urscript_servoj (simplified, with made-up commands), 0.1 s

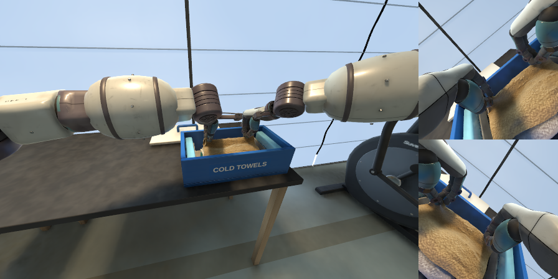R joints -6 121 41 115 62 -42 62, 800 -305 119, 22 -1 -98, 97 12 22, 0, tips 20 56 149, 29 67 153, 6 69 153. L joints 137 21 -93 104 50 -77 77, 809 -127 119, 23 0 -97, -95 20 -23, 0, tips 23 -53 151, 31 -72 154, 6 -71 153. Torso joints 253. Base. Head -11 29. Camera 275 -18 407, 86 -17 -48, -20 -98 0
right: servoj([-0.1067, 2.1081, 0.7194, 2.0074, 1.0841, -0.7383, 1.0821])
right: rq_move(255)
right: set_thumb([0.020, 0.056, 0.149])
right: set_index([0.029, 0.067, 0.153])
right: set_middle([0.006, 0.069, 0.153])
left: servoj([2.3914, 0.3668, -1.6152, 1.8121, 0.8664, -1.3397, 1.3441])
left: rq_move(255)
left: set_thumb([0.023, -0.053, 0.151])
left: set_index([0.031, -0.072, 0.154])
left: set_middle([0.006, -0.071, 0.153])
set_torso([0.253])
set_base([0.000, 0.000, 0.0000])
set_head([-0.2001, 0.4992])

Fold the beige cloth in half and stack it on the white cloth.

right: servoj([-0.1218, 2.1026, 0.7219, 2.0131, 1.0344, -0.7310, 1.1118])
right: set_thumb([0.025, 0.077, 0.140])
right: set_index([0.029, 0.050, 0.146])
right: set_middle([0.007, 0.063, 0.150])
left: servoj([2.3833, 0.3695, -1.6250, 1.8185, 0.8352, -1.3312, 1.3591])
left: set_thumb([0.025, -0.078, 0.139])
left: set_index([0.029, -0.052, 0.146])
left: set_middle([0.006, -0.064, 0.150])
set_torso([0.252])
set_head([-0.2013, 0.4993])
